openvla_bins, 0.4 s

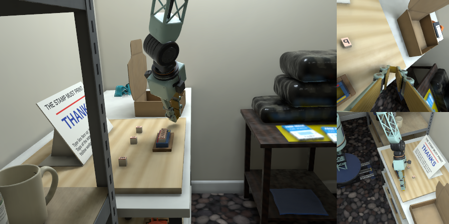R 24 8 1159, 14 60 78, 54 -71 45, 21. Base. Camera 400, -5 -96 -28

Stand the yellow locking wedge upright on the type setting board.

127 129 123 121 100 77 0 128 128 128
